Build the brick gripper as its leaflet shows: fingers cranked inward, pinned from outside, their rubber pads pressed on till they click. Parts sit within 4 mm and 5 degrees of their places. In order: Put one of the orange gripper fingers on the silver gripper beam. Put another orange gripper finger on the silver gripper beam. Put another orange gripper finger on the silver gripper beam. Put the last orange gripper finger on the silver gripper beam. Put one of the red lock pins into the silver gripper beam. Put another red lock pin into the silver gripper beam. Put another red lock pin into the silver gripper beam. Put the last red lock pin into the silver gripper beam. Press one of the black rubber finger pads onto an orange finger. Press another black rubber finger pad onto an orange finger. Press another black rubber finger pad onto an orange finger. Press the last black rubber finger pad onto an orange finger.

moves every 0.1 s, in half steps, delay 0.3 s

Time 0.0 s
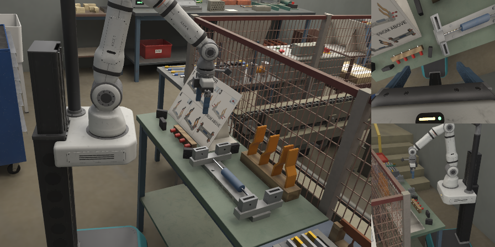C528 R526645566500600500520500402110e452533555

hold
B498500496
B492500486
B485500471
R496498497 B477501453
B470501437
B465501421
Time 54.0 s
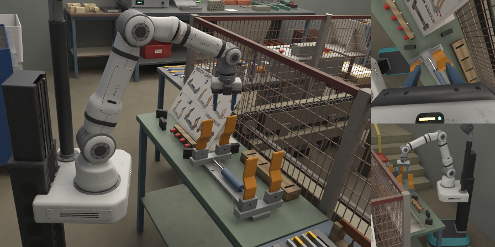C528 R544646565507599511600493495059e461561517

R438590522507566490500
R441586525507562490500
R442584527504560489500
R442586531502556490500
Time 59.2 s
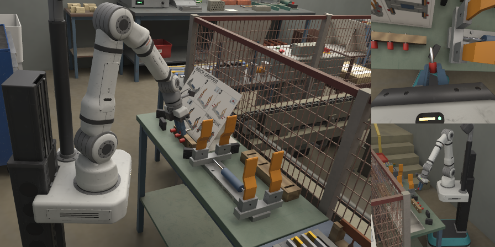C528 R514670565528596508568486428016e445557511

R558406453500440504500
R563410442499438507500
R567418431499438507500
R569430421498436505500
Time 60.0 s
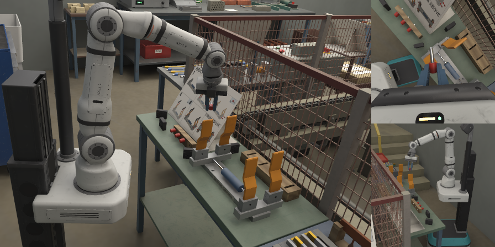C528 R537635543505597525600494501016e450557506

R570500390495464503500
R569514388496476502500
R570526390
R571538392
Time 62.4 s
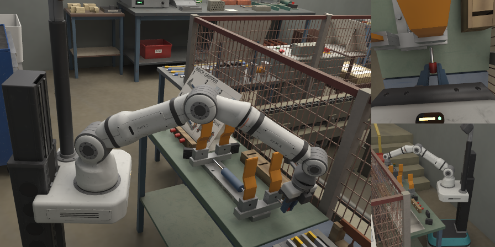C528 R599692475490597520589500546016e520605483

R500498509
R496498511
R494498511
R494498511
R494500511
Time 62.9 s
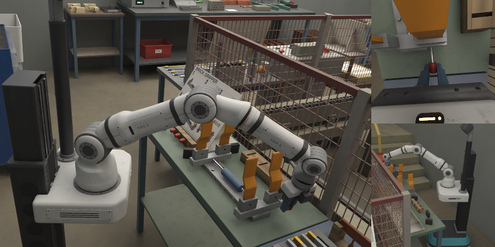C528 R599691476490597520589500546016e520605484

R493500510
R493498510
R495498509
R494498511
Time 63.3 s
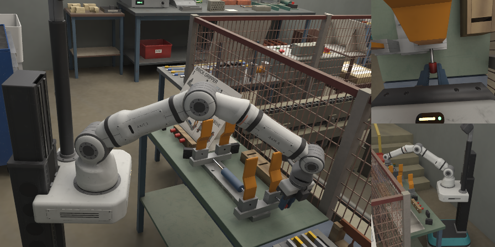C528 R598692479490597520589500546016e519603485

R494498511
R493498510
R493498510
R494498511
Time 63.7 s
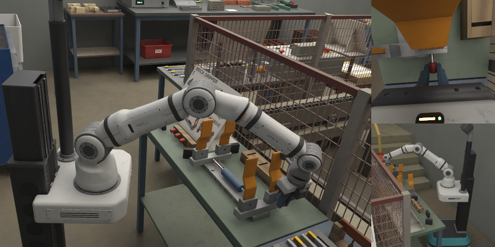C528 R597691481490597520589500546016e518601486

R494498511
R494498511
R493498510
R493498510
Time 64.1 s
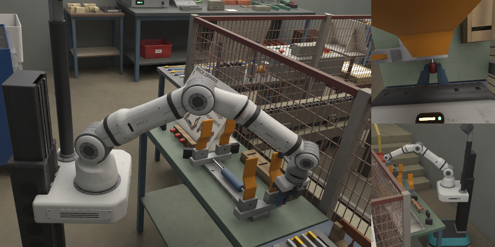C528 R596691484490597520589500546016e518600487

R495498509
R495498509
R494498511
R498498501500500500500
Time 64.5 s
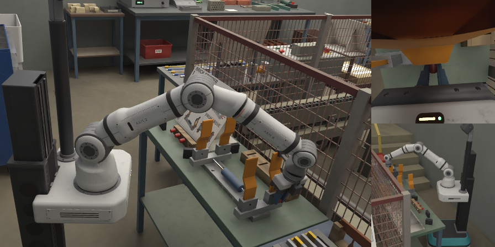C528 R595691485490598520589500546016e517599488

R499498503
hold
hold
hold
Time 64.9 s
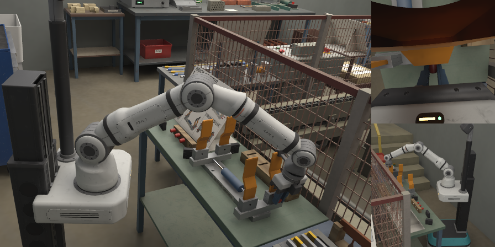C528 R595691485490598519589500546016e517598488

hold
R500498500
hold
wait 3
R498498501500500500516
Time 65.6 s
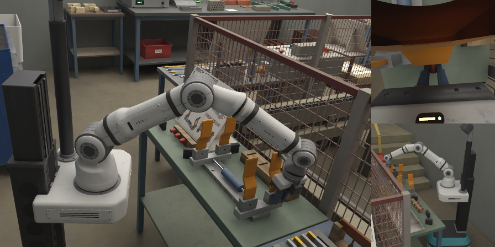C528 R595691485490598519589500546016e517599488

hold
hold
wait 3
R502496495
R506488489503498501500
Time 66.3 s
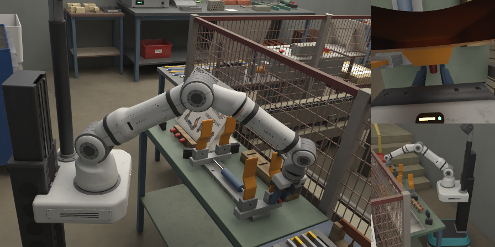C528 R595691485490598519589500546032e517598489

R510474480
R512456470
R509430472500504500500
R499402478500508500500
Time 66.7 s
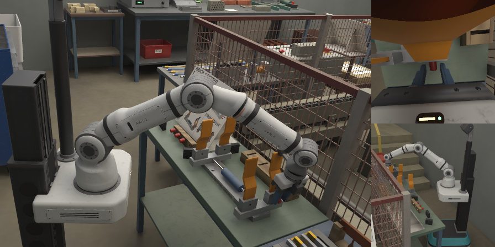C528 R596689483489597520588500547032e517599487

R485384492500518500500
R475378507502528499500
R463384528502538499500
R450394545502544499500
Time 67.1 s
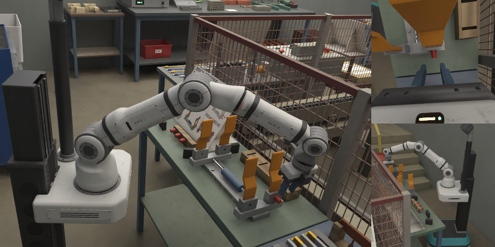C528 R595666479492597521593500538032e513594486

R441408563503550496500
R434426577503552496500
R430444588504550498500
R428460596502550499500
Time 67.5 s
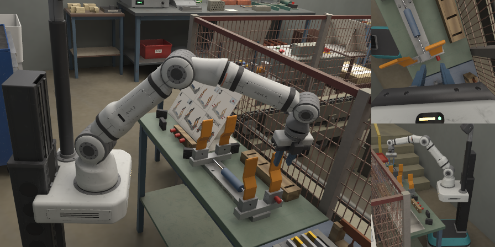C528 R586647487500597524600497509032e496577491

R426472596501552497500
R425480599501552497500
R426490601503550496500
R426498603503550496500
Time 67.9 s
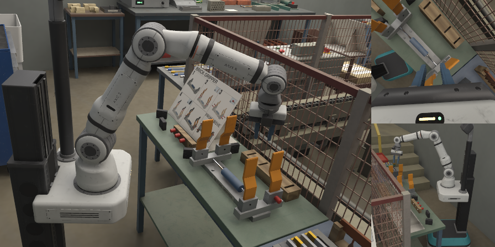C528 R568638509513597522594495467032e473564500

R426502601501552497500
R426508601501552497500
R427514600501548497500
R427520600502544499500
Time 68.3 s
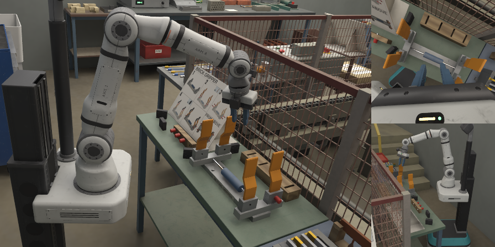C528 R552638531523596515575492434032e453558505

R427526598502538499500
R427534598502530499500
R428542597500518500500
R430550596501508502500
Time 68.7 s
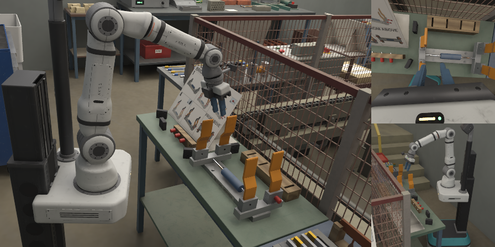C528 R538642549528596508553491416032e444557506

R433562593
R437572587
R443584582
R449594575
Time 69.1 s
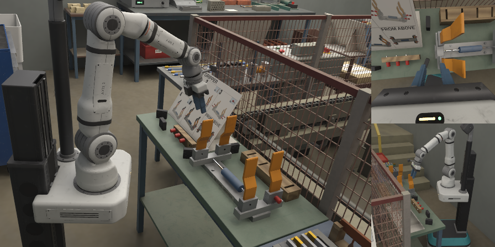C528 R523652569530595505546491412032e445557510

R457604564
R465612552
R477610540
R489600527
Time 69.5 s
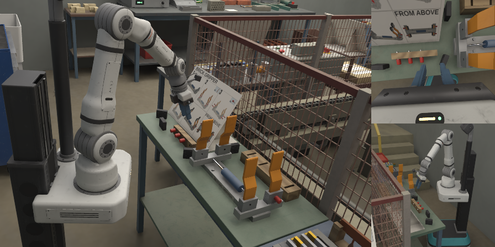C528 R511675587530595505546490412032e452560523

R500578515
R505552506
R505528502
hold
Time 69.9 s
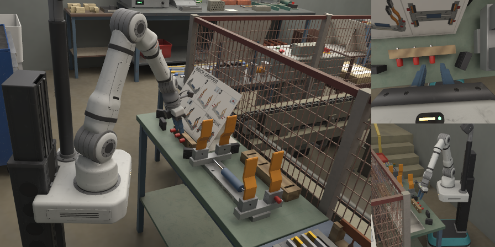C528 R510694592529595505546491412032e460566539

hold
hold
hold
R505514497499500503500
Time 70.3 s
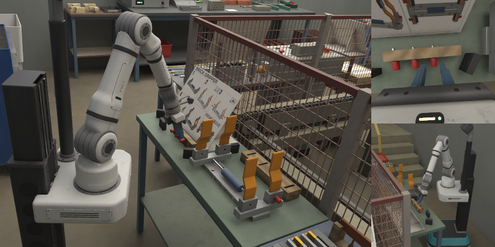C528 R510696592529595505546491412032e461568541

R510528498
R513536499499500503500
R509534500
R504522500
hold
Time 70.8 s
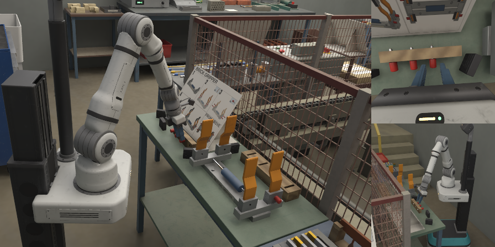C528 R511700592528596505546491412032e465570544

hold
hold
R500500500500500500468
hold
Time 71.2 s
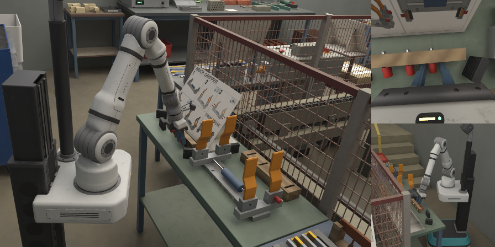C528 R512704592528596505546491412032e466572546

hold
hold
hold
hold
R494500496
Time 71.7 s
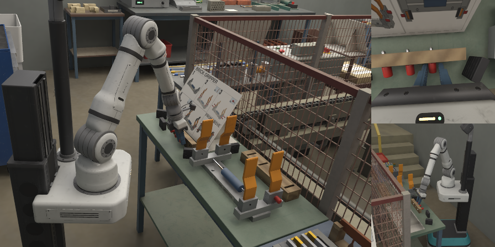C528 R512704592528596505546491412018e466572546

R485500492
R474500486
R465500481
R463494477
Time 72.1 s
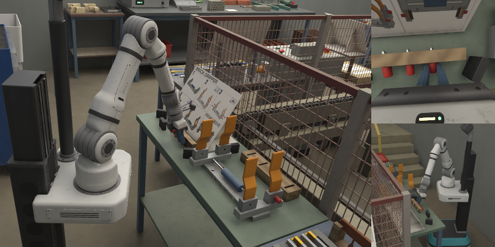C528 R512704592528596505546491412016e466571546

R470484479
R484462479
R501436478
R515412471500496500500
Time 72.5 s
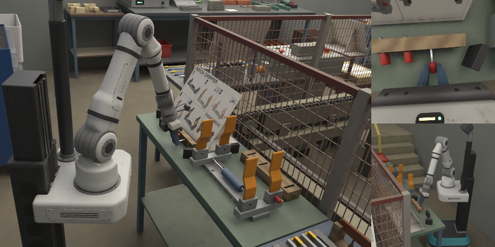C528 R505703587528596505546491412016e461568542

R525396464500490500500
R533388458500486500500
R539390451500482500500
R545394444498476501500
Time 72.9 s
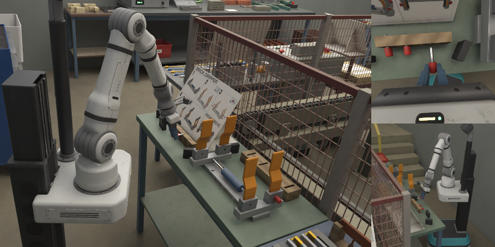C528 R506685581527596506549492413016e454561526

R546400439498470501500
R549408431498468501500
R552416423498468501500
R555424415498468501500
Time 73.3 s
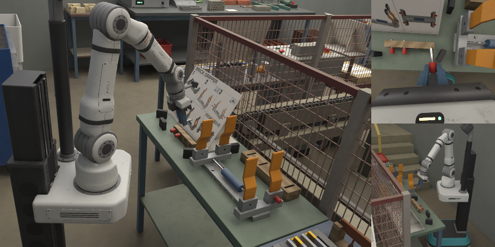C528 R515662569525596511564493423016e443557509

R557432409498466501500
R557440405499466503500
R559448400499466503500
R560458397498468501500
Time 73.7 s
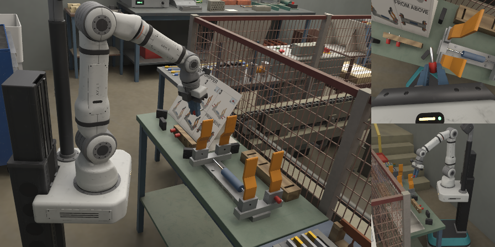C528 R525645552520596517581494441016e437556503

R560466393496468502500
R559472391496466502500
R560480388496466502500
R561488385496466502500
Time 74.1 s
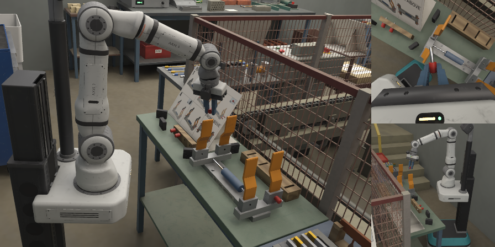C528 R536636534514597522591496460016e442557503

R561496385496468502500
R561506385497468504500
R560514386497466504500
R558526387498466501500
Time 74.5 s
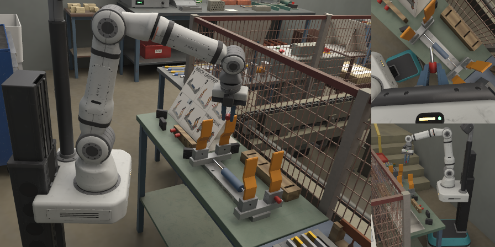C528 R550631507506597524599497487016e456558501

R557540390498466501500
R553556396496468502500
R551572406496468502500
R543586418496468502500
